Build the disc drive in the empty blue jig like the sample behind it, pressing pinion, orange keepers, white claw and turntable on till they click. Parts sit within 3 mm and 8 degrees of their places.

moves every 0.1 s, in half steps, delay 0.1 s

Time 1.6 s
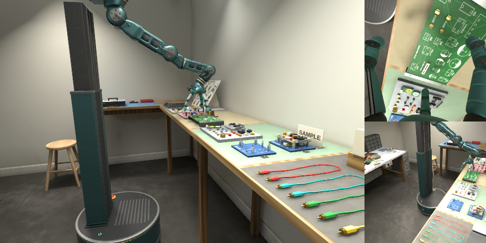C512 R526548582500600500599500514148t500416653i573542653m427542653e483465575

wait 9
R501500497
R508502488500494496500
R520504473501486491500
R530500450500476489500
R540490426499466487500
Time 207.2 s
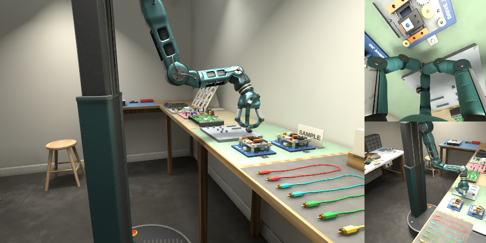C512 R571555473500600502429499570010t500482637i503502635m483510637e495496472

R484504414500494500500
R489510437
R493514462500498502500
R499510484498498500500
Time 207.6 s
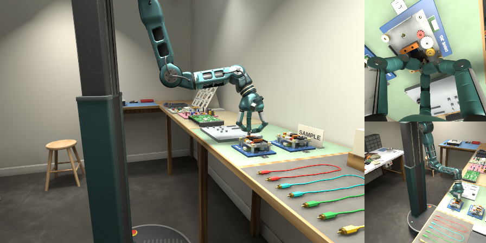C512 R568556457500600502427498568010t500482637i503502634m483510637e490498466

hold
hold
Rt500504497i499500499m506497496
Ri498500499
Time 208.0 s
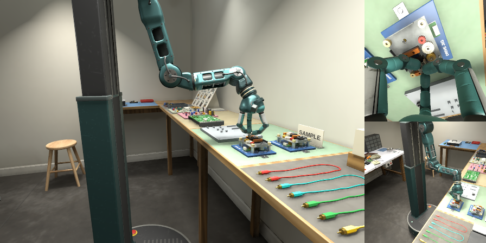C512 R568557456500600501426499567010t500482637i503502634m483510637e489498466

R498504502500504502500i498500499
R497508504500506502500i498500499
R500508502500504502500
R500506502
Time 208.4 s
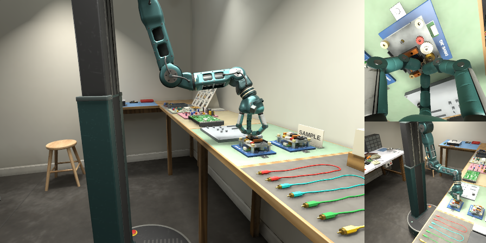C512 R568558456499600501428499569010t500482637i503502634m483510637e490498466

R500506500
R500508500
R500508500
R500508500
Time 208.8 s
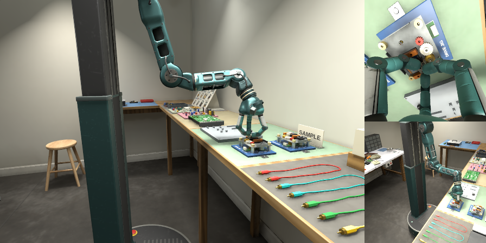C512 R568560456499600501428498569010t500482637i503502634m483510637e490498466

hold
hold
Ri498500499m507496496
Ri499500500m506497496
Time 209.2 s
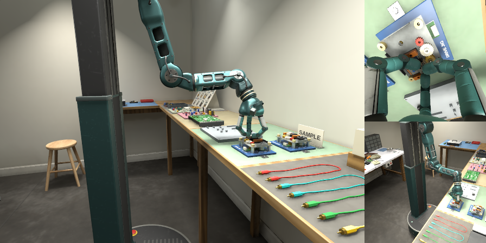C512 R568560456499600501428498569010t500482637i503502634m483510637e490498466

Ri499501500
R500502498i499501500
R501502496i499501500
Ri499500500
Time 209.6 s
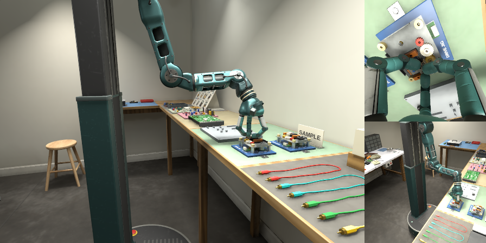C512 R568560456499600501428498569011t500482636i503502634m483510636e490498466

R501500496i498500499
Rt500505497i497500498m507496495
Ri497500498
Ri497500498
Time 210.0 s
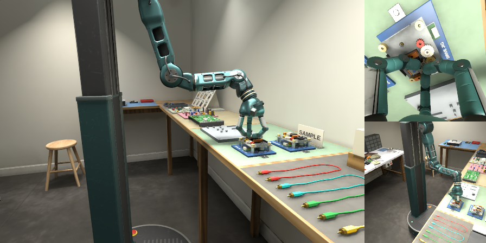C512 R568560455499600501428498569010t500482636i503502635m483510636e490498466

Ri497500498
Rt500504498i498500499m505497497
Rt500501499i499500499m502499499
Rt500499500i501500500m499500500
Rt500498500i501501500m499501500
Rt500497500i502501500m498501500
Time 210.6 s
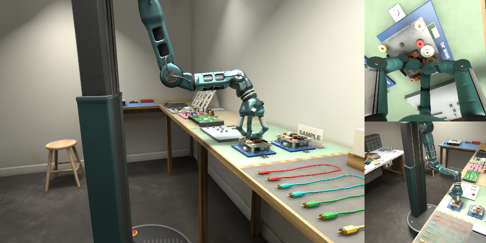C512 R568560455499600501428498569011t500482636i503502634m483510636e490498466

Rt500495500i508505501m495503500
Rt500495500i515509502m495503500
Rt500498500m497502500
Rm501500500
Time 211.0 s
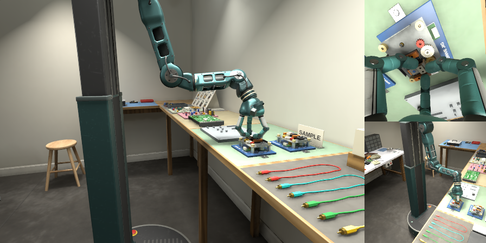C512 R568560455499600501428498569023t500477636i510506635m479512636e490498466

hold
Ri502501500
R500492500
R502482500
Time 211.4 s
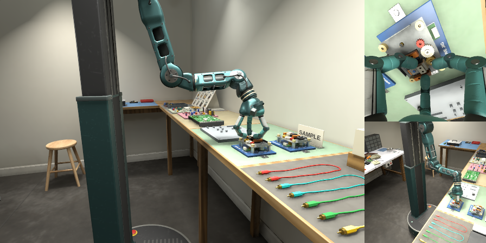C512 R568560455499600501428498569029t500477636i519511636m480512636e490498466

R506482503498500500500
R511488506498500498500
R509496506
hold
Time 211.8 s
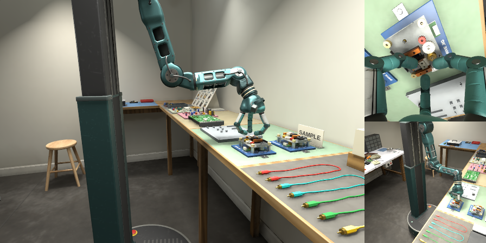C512 R569557456499600500428499569029t500477636i520511636m480512636e491498466

hold
hold
Rt500505500i496498500m504498500
hold
Rt500505500i496498500m504498500
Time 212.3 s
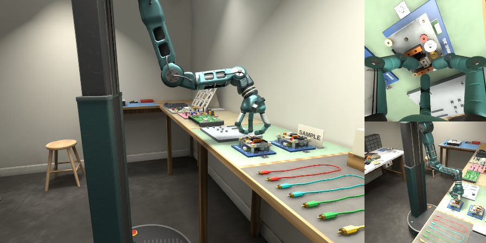C512 R570557456500600500428500569025t500479636i518511636m482511636e491498466

Rt500504500i496498500m504498500
Rt500503500i496498500m504498500
Rt500504500i496498500m504498500
Rt500504500i496498500m504498500
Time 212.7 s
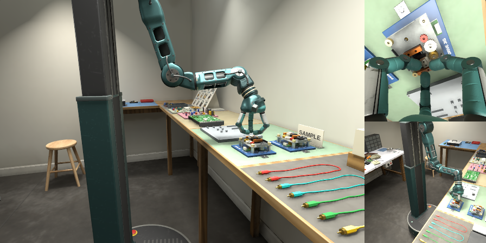C512 R570557456500600500428500569015t500484637i514508636m486508636e491498466

Rt500504500i496498500m504498500
Rt500504500i496497500m504498500
Rt500504500i496497500m504497500
Rt500505500i496497500m504497500
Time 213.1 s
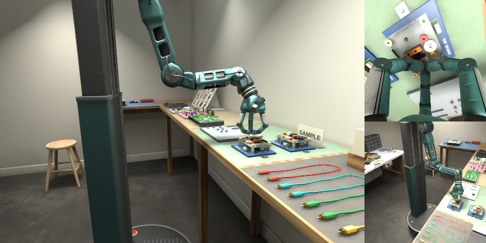C512 R570557456500600500428500569005t500489637i509505637m490506637e491498466

Rt500505500i496497500m504497500
R500504500498500500500t500502499i497498498m503498498
R500510498t500503498i496498497m504498497
R500516498i495497497m504497497
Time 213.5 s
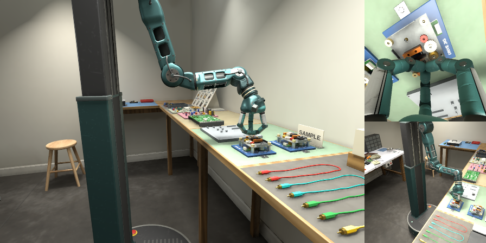C512 R570558456500600500428500569000t500492637i507504638m493504637e491498466

R500518498
R500518500
R498522500t500512491i485491486m515491487
R498526500t500520483i475486473m524486474
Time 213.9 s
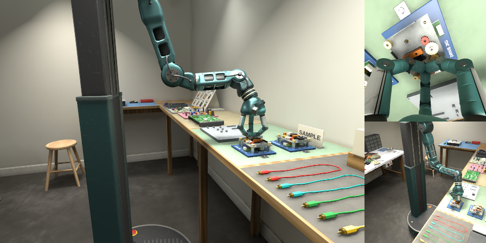C512 R570560456501600499428501569000t500492637i507504637m494504637e491498466

R498530500t500524477i471483464m528484465
R498530500t500522479i472484466m528484467
hold
hold
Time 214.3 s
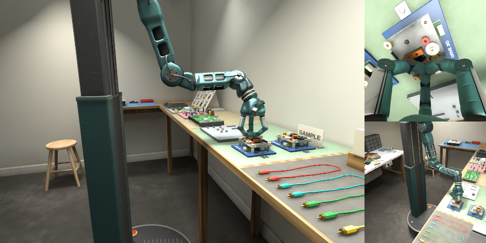C512 R570560456502600499428502569000t500494635i506504635m494504635e492497466

hold
R496520499
R496510501t500522480
R498498500
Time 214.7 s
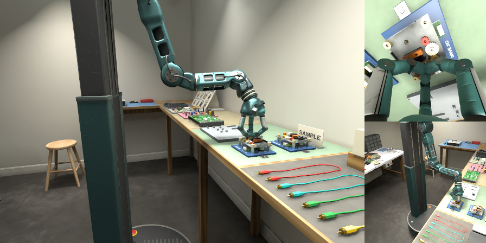C512 R570560456501600500428501569000t500494635i506503635m494503635e492498466

R498488500
R498488500t500522479i472484466
R498492502i472484465m528484466
hold
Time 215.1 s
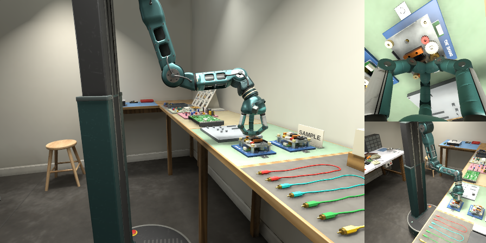C512 R570559456500600500428500569000t500494636i506503636m494503636e491498466

hold
R507492520i472484466
R514484543500498500500t500513486i480488477m520489478
R523482573500494500500t500495498i499499494m501499494
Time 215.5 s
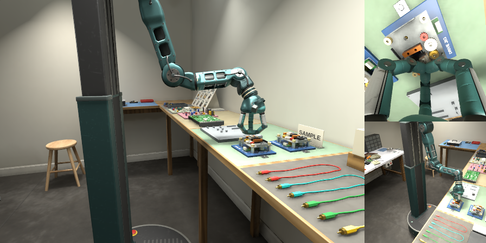C512 R570558458500600500428500569000t500494636i506503636m494503636e491498467

R529488597500492500500t500482501i514508500m486508500
R532494612500490500500t500480503i516510502m484509502
R534500614502490500500t500486502i514508503
R536506614502490500500
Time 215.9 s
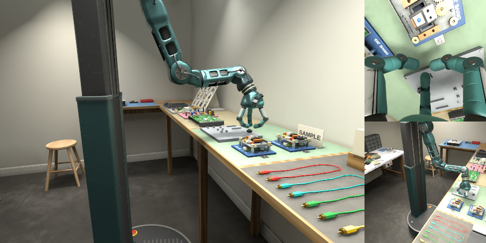C512 R576555478500600499424501565026t500477637i518510636m482510636e498495472

R534512612502492500500t500500499
R533520608500492500500
R529526597500492500500
R519530571
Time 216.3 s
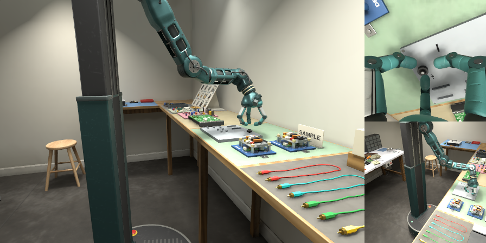C512 R583559501500600499420500560033t500475636i522513636m478512637e509489483

R511530541502496498500
R503520515
hold
R500500498500500500500
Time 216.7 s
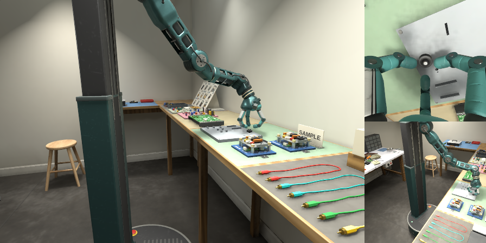C512 R585563508500600500419500558033t500475636i522513636m478513637e516482490

hold
hold
R498516500
R498532500
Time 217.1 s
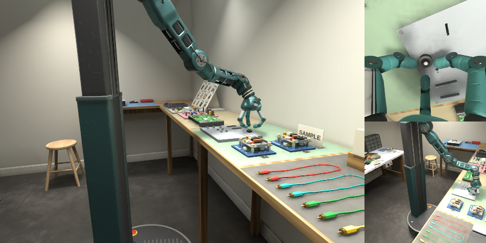C512 R585563508500600500419500558033t500475636i522513636m478513637e516482490

R500534500
R502524500
R500514500
hold
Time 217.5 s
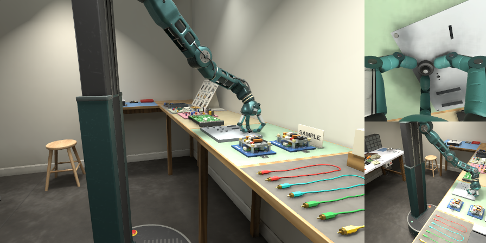C512 R585570508500600500419500558033t500475636i522513636m478513637e520478492

hold
hold
Rt500506500i496498500m504497500
hold
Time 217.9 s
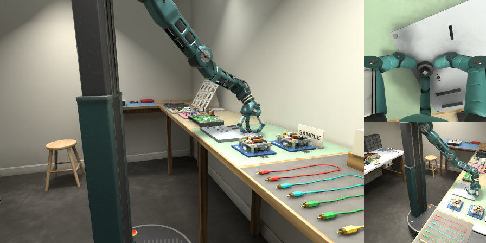C512 R585570508500600500419500558033t500475636i522513636m478512637e521478493

Ri496498500m505497500
Rt500503500i496497500m505497500
Rt500499500i499499499m502499499
Rt500501498i496497497m504498496
Rt500504496i492496494m507496494
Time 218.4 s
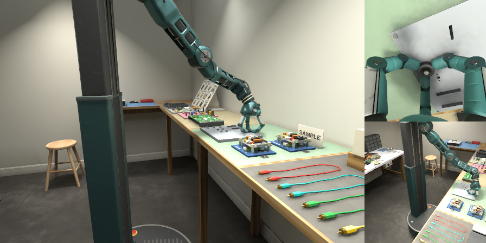C512 R585570508500600500419500558024t500481637i518511637m483510638e521478492

Rt500505496i492495494m508495494
Rt500504498
Ri493496496
hold
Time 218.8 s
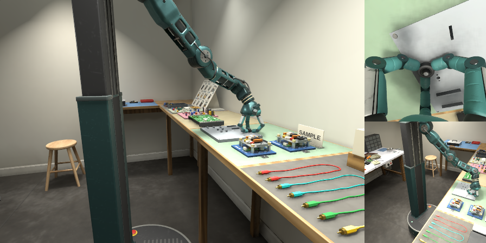C512 R585570508500600500419500558022t500481635i517510635m483510635e521478492

hold
R501484496
R500470488500504500500
R493458462500512500500
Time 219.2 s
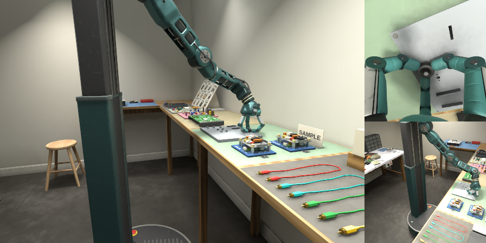C512 R585569508500600500419500558022t500481635i517510635m483510635e520479492

R488456435500520500500
R484462412502526500500
R486472400502530500500
R485482395500532502500
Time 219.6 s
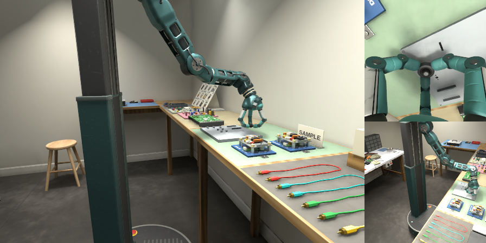C512 R583560497500600500426500568022t500481635i517510635m483510635e511488483

R485488395498534502500
R485492395498534500500
R485494395498532500500
R483498395500532500500
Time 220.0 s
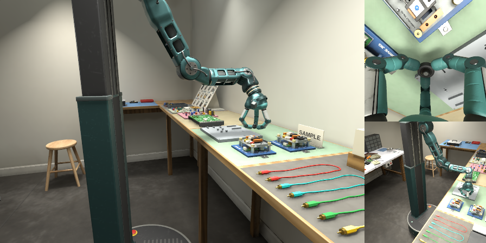C512 R580557475500600500444500583022t500481635i517510635m483510635e507491474

R485502395500532500500
R486508400500532500500
R489512408498528502500
R490516433498520502500
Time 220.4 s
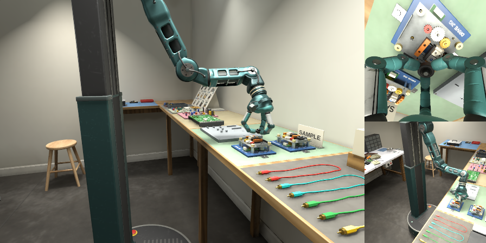C512 R577558454500600501465499593022t500481635i517510635m483510635e505493467

R495518460498512500500
R497514485
Ri494495497m507495496
R500500500
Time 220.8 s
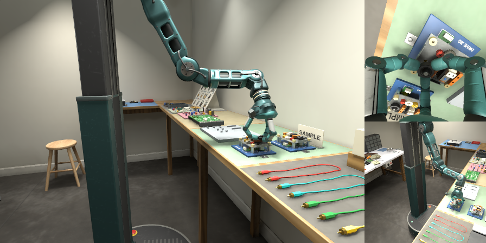C512 R576561444500600500475500597022t500481635i517510635m483510635e506492464

Ri494495497m507495496
Ri494495496m507495496
R500502500500502500500i494495496m507495496
R500504500i494495496m507495496
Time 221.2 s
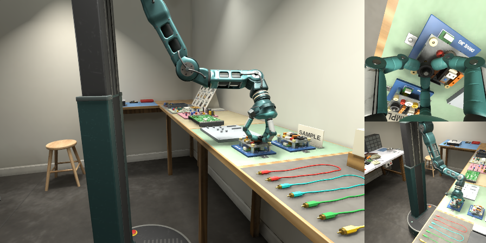C512 R576561444500600500474500597022t500481635i517510636m483510636e506492464

R500506500i494495496m507494496
R500506500i494495496m507494496
R500506500i494495496m507494495
R500508500i494494496m507494495
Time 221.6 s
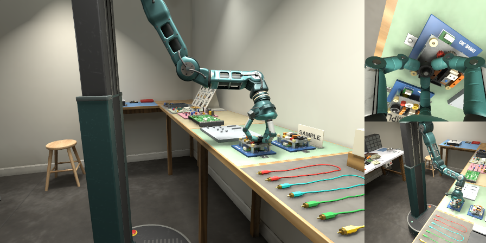C512 R576562444500600500475500597022t500481635i517510636m483510636e506492464

R500510500i494494496m507494495
R500510500i494494496m506494495
R500506500i494494496m506494495
R500504500i494494496m506494495
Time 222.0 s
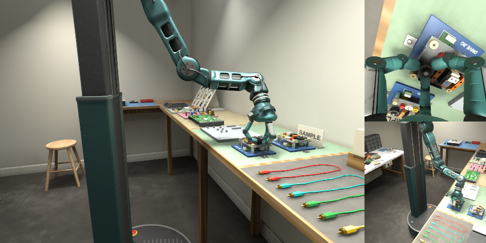C512 R576564444500600500475500597022t500481635i517510635m483510636e507492464

Ri494494496m506494495
Ri494494496m506494495
Rt500503499i496496498m505495497
Rt500501499i498498499m502498499
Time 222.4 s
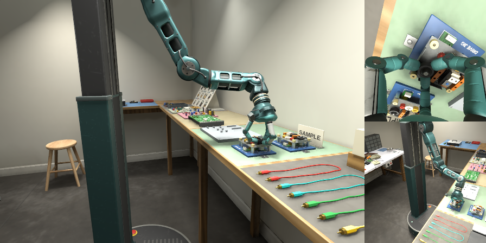C512 R576564444500600500475500597022t500481635i517510635m483510636e507492464

Rt500499500i501500500m499500500
Rt500498500
Rt500498500i502501500m499501499
Rt500497500i502501500m498501499
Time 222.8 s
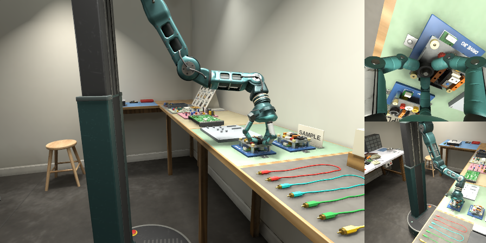C512 R576564444500600500475500597025t500480635i518510635m482511636e507492464

Rt500495501i505503501m496502500
Rt500494502i506503502m495503501
Rt500494502i506504502m497502501
Ri506503503
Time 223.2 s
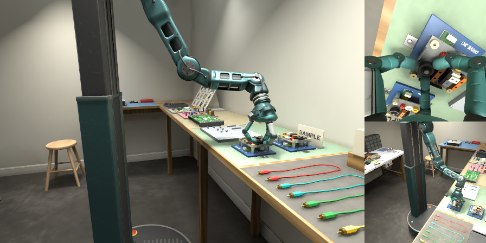C512 R576564444500600500475500597033t500475636i520512635m478513636e507492464

R498500500t500500501i506503503
R498490500t500501500i506503503
R496478501i506503503
R498472502i504502502
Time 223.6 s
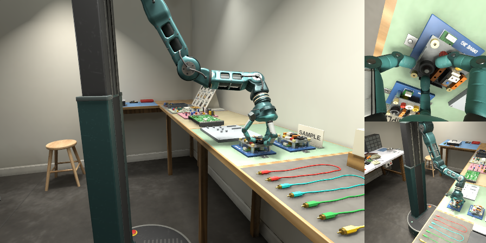C512 R576563444500600500475500597038t500473637i525514637m477513636e507492464

R499472504i498499500
Ri496498499
R500494502
hold
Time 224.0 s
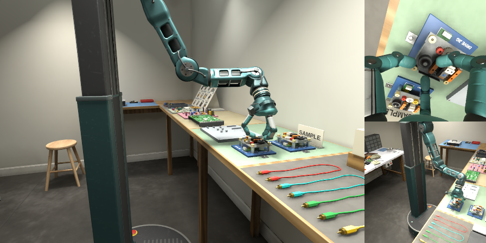C512 R576558444500600500475500597038t500473636i524514637m477513636e506492464

hold
Rt500502500i497498499m502499500
Rt500504500i495497500m504498500
Rt500504500m504497500
Rt500504500i496497500m504497500
Rt500503500i495497500m504497500
